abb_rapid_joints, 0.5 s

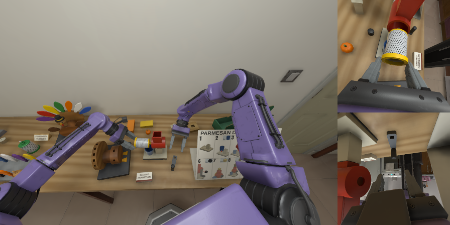R joints 121 22 11 94 34 -89 47, 383 -184 972, -63 53 -57, -56 -82 -14, 52. L joints 71 29 100 75 -37 -95 142, 504 27 977, -36 -55 -75, -92 35 18, 59. Torso joints 829. Base. Camera 125 -31 1548, 65 -27 -71, -38 -92 0
T_ROB_R: MoveAbsJ [120.7,22.4,11.3,93.6,34.1,-89.0,46.9], vmax, fine, tool0;
T_ROB_R: g_MoveTo 52.5;
T_ROB_L: MoveAbsJ [70.9,28.7,100.5,75.4,-37.1,-94.9,141.7], vmax, fine, tool0;
T_ROB_L: g_MoveTo 59.0;
Set_torso [829.1];
Set_base [0.0,0.0,0.0];

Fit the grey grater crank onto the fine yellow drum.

T_ROB_R: MoveAbsJ [113.6,17.8,11.2,89.0,34.7,-87.1,51.3], vmax, fine, tool0;
T_ROB_L: MoveAbsJ [72.5,27.6,99.0,76.4,-38.4,-94.6,144.0], vmax, fine, tool0;
T_ROB_L: g_MoveTo 49.1;
Set_base [0.1,0.0,0.0];
